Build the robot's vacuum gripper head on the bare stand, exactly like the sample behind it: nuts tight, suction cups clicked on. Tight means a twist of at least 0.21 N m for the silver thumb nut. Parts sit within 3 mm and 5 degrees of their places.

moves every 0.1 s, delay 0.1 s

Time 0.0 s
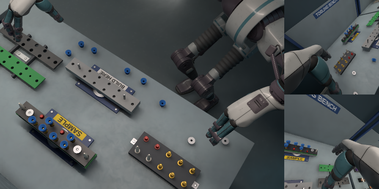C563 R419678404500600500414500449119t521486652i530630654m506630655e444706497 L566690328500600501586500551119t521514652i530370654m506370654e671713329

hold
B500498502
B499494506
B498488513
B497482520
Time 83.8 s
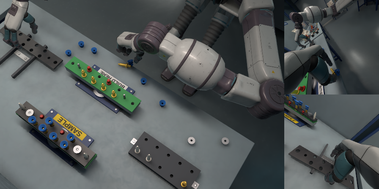C563 R380742443500600500441500419071t522512654i530604655m506604655e412728571 L491745424500600500581500441021t521471653i522413655m509445593e610717360

hold
L499501500499502499500t500504500i499497500
L499502501498503498500
L498503503497505497500t500503500
L498504504496506496500
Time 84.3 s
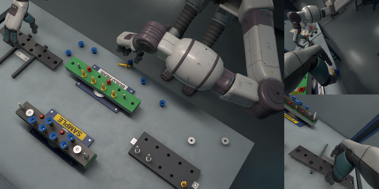C563 R380742443500600500441500419071t522512654i530604655m506604655e412728571 L491745424502600498579497439026t521474653i522411655m509445593e608717360

L498504504495506495500i500499500
L498504504495506495500
L498503504495507495500
L498503503496507495500
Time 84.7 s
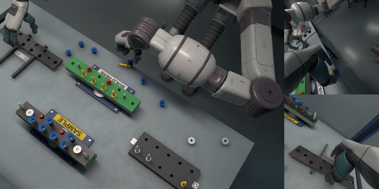C563 R380742443500600500441500419071t522512654i530604655m506604655e412728571 L490747425508599491573488432026t521474653i522410655m509445593e601715361

L498504503496507495500
L498505503495506496500
L498504504495506496500
L498503504495507495500
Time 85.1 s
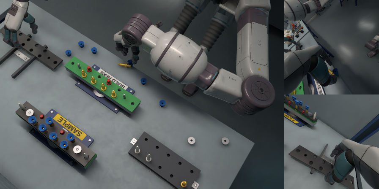C563 R380742443500600500441500419071t522512654i530604655m506604655e412728571 L490749426513598483565479427027t521474653i522410655m509445593e594713361

L498503504495507495500
L498504504496506496500
L498504503496505496500
L499503502497504497500
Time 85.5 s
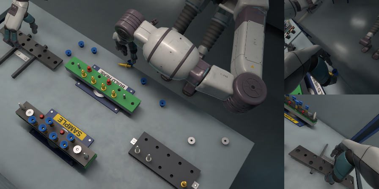C563 R380742443500600500441500419071t522512654i530604655m506604655e412728571 L489750428517596476556471422027t521474653i522410655m509445593e587711362

hold
hold
hold
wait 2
L499500500498501499500t501499500i500501500
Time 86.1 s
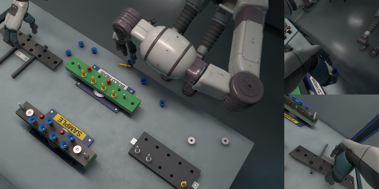C563 R380742443500600500441500419071t522512654i530604655m506604655e412728571 L489751428518595474553468421027t521474653i522410655m509445593e584710363

L500501501497502498500t501495500i501505500m500500498
L500502502497503498500t500499500i500501500m499500500
L500502501496503498500t500498500i500502500m499500500e492492502
L499502501496503498500t500501500i500499500m500500501
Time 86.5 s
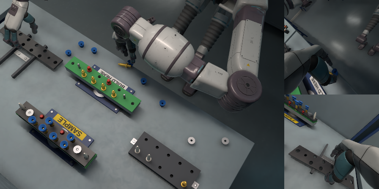C563 R380742443500600500441500419071t522512654i530604655m506604655e412728571 L489751428519594470550465421022t522471653i523413655m508446592e582709363

L499502502496503497500
L500502502495503497500
L500502501495503497500
L500502501496503498500
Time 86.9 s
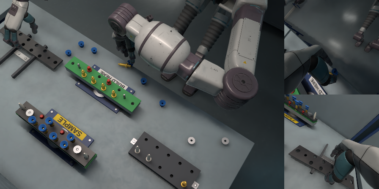C563 R380742443500600500441500419071t522512654i530604655m506604655e412728571 L489752428521591463545458422023t522472653i523412655m508446593e578706364

L501504500496503498500
L502506498497502498500
L502509497
L502509497
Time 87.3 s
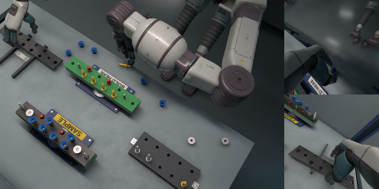C563 R380742443500600500441500419071t522512654i530604655m506604655e412728571 L489754428522588457541452422024t522472653i523411655m509446593e575705365

L502508497
L501504498
L500502499500501500500t500499500i500502500
Lt500495500i500505500
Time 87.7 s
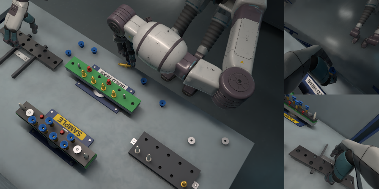C563 R380742443500600500441500419071t522512654i530604655m506604655e412728571 L490757427522588458541452422024t522472653i523411655m509446593e577707365

L500500500t500492500i501508500
Lt500489500i501510500
Lt500496500i500505500
Lt500498499i500504499m500500499
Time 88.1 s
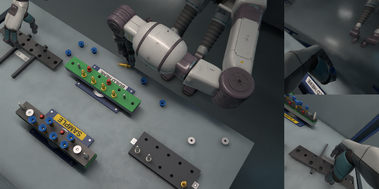C563 R380742443500600500441500419071t522512654i530604655m506604655e412728571 L490757427522588457540452422013t522465653i523419655m509446593e577707365

Lt500495498i500506498m500500496
Lt500492498i501508498
Lm500500496
Lt501493499m500500496
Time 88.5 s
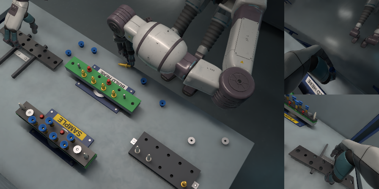C563 R380742443500600500441500419071t522512654i530604655m506604655e412728571 L490757427522588457540452422008t521463652i524423654m509445590e577707365

Li501507498m500500496
Lt501493498m500500496
Lt501492498m500500496
Lm500500496
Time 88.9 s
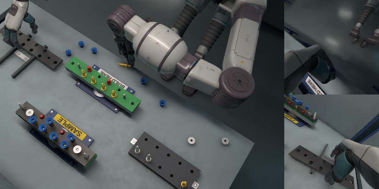C563 R380742443500600500441500419071t522512654i530604655m506604655e412728571 L490757427522588457540452422007t522462653i524424654m509445585e577707365

hold
Lm500500497
L500498500
L500495500m500499498
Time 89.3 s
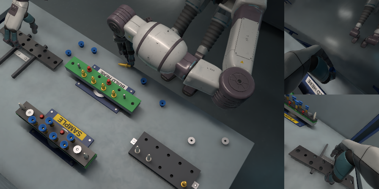C563 R380742443500600500441500419071t522512654i530604655m506604655e412728571 L490757427522588457540452422007t522461652i524423654m509445581e577707365

L499491499500498501500
L499488498501496501500
L499482497502494502500e507490498
L499478495502491504500
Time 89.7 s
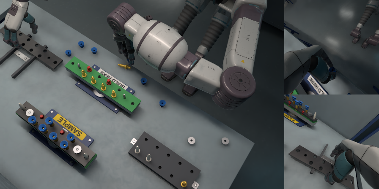C563 R380742443500600500441500419071t522512654i530604655m506604655e412728571 L490753426522588458543453423007t522461652i524423654m509444579e577706365

L500479493502490505500
L502484491502489504500
L506490485502487505500
L509496481503485506500
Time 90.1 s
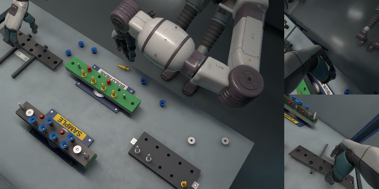C563 R380742443500600500441500419071t522512654i530604655m506604655e412728571 L490745424523590464555458428007t522461652i524423654m509444579e582702363

L512499478504484507500
L513500477504484507500
L514500477503483507500e540503496
L513500477503483507500e541502497
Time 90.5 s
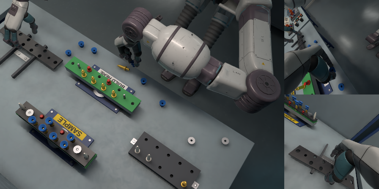C563 R380742443500600500441500419071t522512654i530604655m506604655e412728571 L494744415522594474574467441007t522461652i524423654m509444579e597705361

L513499477503483507500
L514500477503484507500
L514500477503483507500
L513500478504483507500
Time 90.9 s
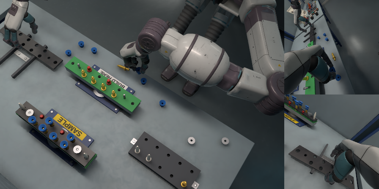C563 R380742443500600500441500419071t522512654i530604655m506604655e412728571 L499744406518597483589477460007t522461652i524423654m509444579e614706360

L513500478504483507500
L514500478503484507500
L514501478503483507500
L514501478503483507500e536502507
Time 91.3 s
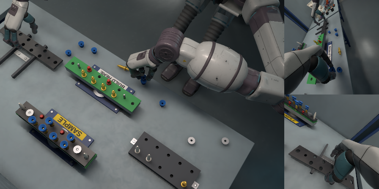C563 R380742443500600500441500419071t522512654i530604655m506604655e412728571 L505744397511599492598487483007t522461652i524423654m509444579e629709361

L513501478503484507500e534501508
L512503480502485506500e530503508
L510512484502488505500e526507507
L507521489502492503500e518509506
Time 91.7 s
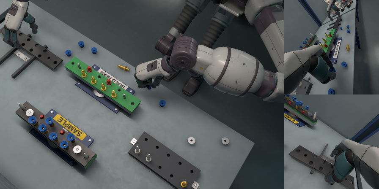C563 R380742443500600500441500419071t522512654i530604655m506604655e412727571 L510745389503600498600497506007t522461652i524424654m509444579e643711365

L503523494501496502500
L501517498
L501511501
hold
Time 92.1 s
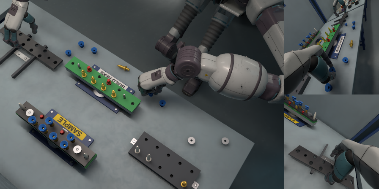C563 R380742443500600500441500419071t522512654i530604655m506604655e412727571 L511753386500600500599500514007t522461652i524424654m509444579e649714366

L499500500
hold
hold
hold
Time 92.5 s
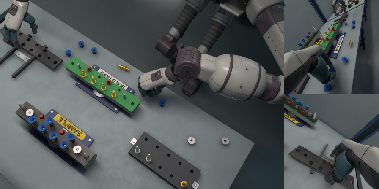C563 R380742443500600500441500419071t522512654i530604655m506604655e412727571 L511754386500600500599500514007t522461652i524424654m509444579e649715367

L501503500500500502500
L502506500500500503500
L502509500499500503500
L501509500500500503500t501495499i501505499
Lt500498500i500502500
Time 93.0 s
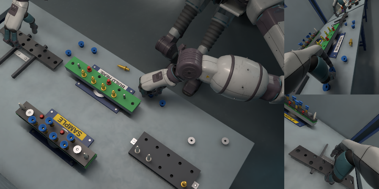C563 R380742443500600500441500419071t522512654i530604655m506604655e412727571 L512756386497600499599503514007t522461652i524424654m509444579e651716367

Lt500501500i500499500
hold
Lt500501500i500499500
Lt500501500i500499500
Lt500503500i499497500
Lt500506500i499493500m500501503
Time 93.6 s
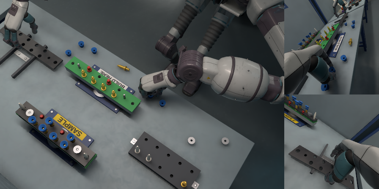C563 R380742443500600500441500419071t522512654i530604655m506604655e412727571 L512757386495600500599505514011t521464653i524421654m509444579e652717368

Lt500506500m500502505
Lm500502509
Li500498500m500501509
Lm500500504
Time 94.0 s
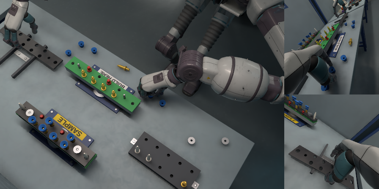C563 R380742443500600500441500419071t522512654i530604655m506604655e412727571 L512757386495600500599505514019t521469653i523415654m509447586e652717368

Lm500500503
Lm500500503
hold
Lm500499502
Lm500499501
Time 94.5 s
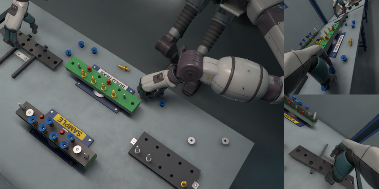C563 R380742443500600500441500419071t522512654i530604655m506604655e412727571 L512757386495600500599505514019t521470653i523414654m509447592e652717368

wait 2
L500494500
L499486501499499499500
L495477506496496498500t501499500
L491474513494492496500t501495499i501505499m500500498e475485489
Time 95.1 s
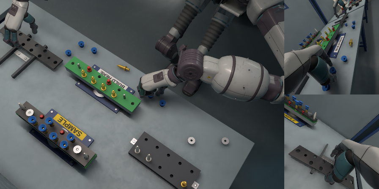C563 R380742443500600500441500419071t522512654i530604655m506604655e412727571 L512755386496600499599504514020t521470653i523414654m509446592e651716368

L488482519491489495500t500499500i500501500m500500501
L485493521490486493500t500497500i500503500m499500500
L484499523489485493500t500502501i499498501m500500502
L483500523488485493500t500499500i500501500m500499500
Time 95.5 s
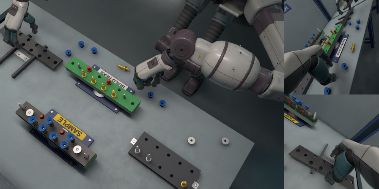C563 R380742443500600500441500419071t522512654i530604655m506604655e412728571 L508748392504599489596500528016t522468652i523416654m509446592e637711363

L483500523488485493500t500502500i500499500m500500501
L483499524488485493500t500501500e425484498
L483500524488486493500e424476504
L483500524488486492500e426463508
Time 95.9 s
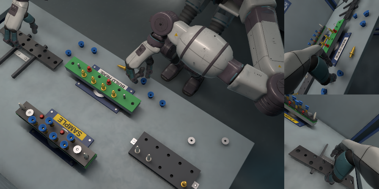C563 R380742443500600500441500419071t522512654i530604655m506604655e412728570 L502748401517596476587497548017t522468653i523416654m509446593e609706360

L483501523488485492500e426452515
L483500523488485493500e429448521
L483500522488485493500e429449528
L483501522488485492500e432448535
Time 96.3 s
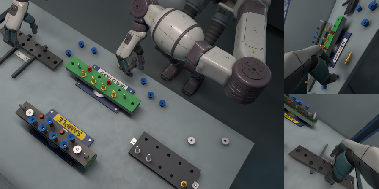C563 R380742443500600500441500419071t522512654i530604655m506604655e412728571 L496748410533588466575498566018t521469653i523415654m508446593e580689365

L483501522488486493500e435443544
L483501522489486493500e439444551
L484499520490486494500e446449554
L486500518491487494500e452463552
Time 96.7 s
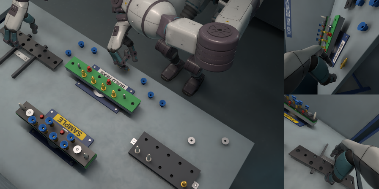C563 R380742443500600500441500419071t522512654i530604655m506604655e412728571 L490748418549578461560503580018t521469653i523415654m508446593e553667382

L490500514493491496500e466476540
L493500508495494498500e479486526
L497500503e491492513
Le497498504
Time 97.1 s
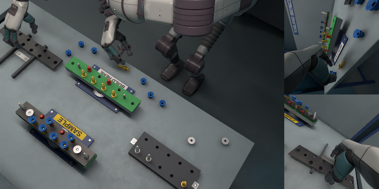C563 R380742444500600500441500419071t522512654i530604655m506604655e412728571 L486748424560569460548508587018t521469653i523415654m508446593e538655399

hold
hold
L500500500
hold
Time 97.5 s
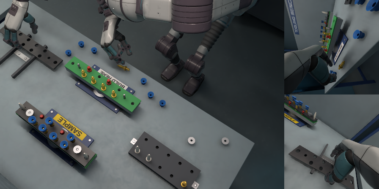C563 R380742443500600500441500419071t522512654i530604655m506604655e412728571 L485748424560569461547509588018t521469653i523415654m508446593e537655400

hold
L499502497500501499500
L498506494
L497512491500502500500
L496516491
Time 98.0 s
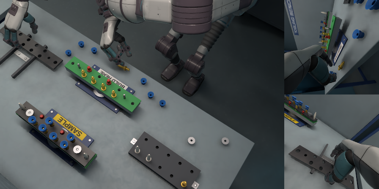C563 R380742443500600500441500419071t522512654i530604655m506604655e412728571 L485749423561569460548508587018t521469653i523415654m508446593e537655400

L497518494
L499518498e494510500
L500515500500501500500e496506500
L500510500e497505500
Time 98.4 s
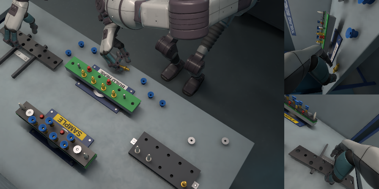C563 R380742443500600500441500419071t522512654i530604655m506604655e412728571 L484757421560569459549508587018t521469653i523415654m508446593e536659399

L500505500e499501500
hold
hold
hold
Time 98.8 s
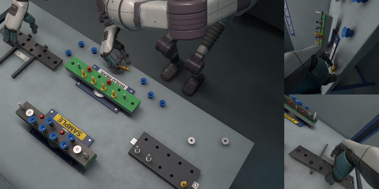C563 R380742443500600500441500419071t522512654i530604655m506604655e412728571 L484759421560569459550508586018t521469653i523415654m508446593e535660399

hold
L500501500
L500502500
L500502500
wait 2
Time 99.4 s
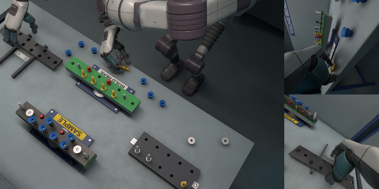C563 R380742443500600500441500419071t522512654i530604655m506604655e412728571 L484759421560569459550508586018t521468653i523415654m508446593e534661399

Lt501500501
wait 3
L501502499
hold
L500503499t502501500
L500503500
Lt503501500
Lt504502500
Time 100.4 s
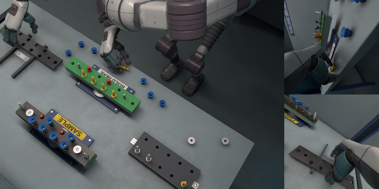C563 R380742443500600500441500419071t522512654i530604655m506604655e412728571 L484760421560569459550508586017t519468653i523415654m508446593e534661399

Lt505502500
hold
Lt506502501
hold
Lt504501501
Lt500496500i500503500
Lt500495500
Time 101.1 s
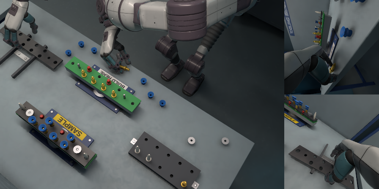C563 R380742443500600500441500419071t522512654i530604655m506604655e412728571 L484760421560569459550508586018t522469653i523415654m508446593e534661399

Lt500495500i500503500
L500500499t501500500i500503501
Lt501500500i500503501
Li500504500
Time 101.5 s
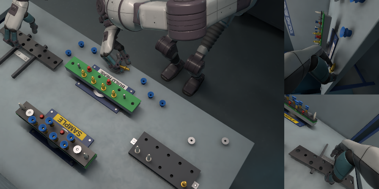C563 R380742444500600500441500419071t522512654i530604655m506604655e412728571 L484760421560569459550508586015t521468654i523418655m508446593e534661399

Li501507500
Li501507500
Li501506500
Li501507500
